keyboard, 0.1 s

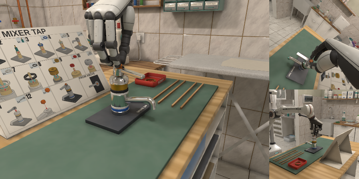R -49 110 539, 1 100 0, -53 0 -85, 16, tips 21 47 176, 33 85 178, 9 85 178, -14 57 94, -30 55 85. Camera 296, -1 35 94, 100 2 0

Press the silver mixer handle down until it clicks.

> x8 thumb -1 -11 3 index 1 5 2 middle 1 4 2 ring 0 0 3 little 0 0 3
